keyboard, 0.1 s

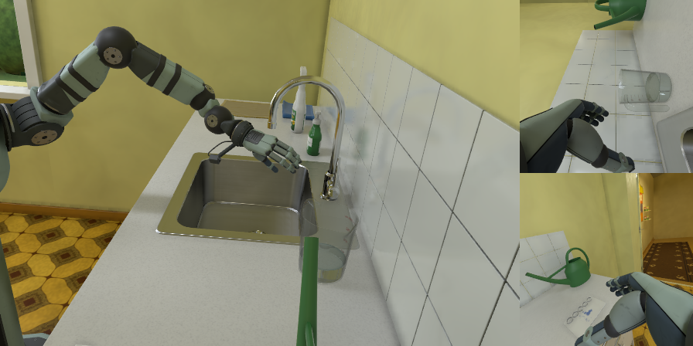R -471 268 515, 85 50 18, 19 3 -98, 81, tips 13 -10 103, 18 89 104, 3 90 105, -11 90 102. L 85 402 911, 73 68 5, -45 42 79, 71, tips 12 3 104, 18 -81 105, 3 -82 105, -10 -82 102. Camera 1487, 3 42 91, 100 -7 0

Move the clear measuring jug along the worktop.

L> d12 r6 s19 i2 e3 j2
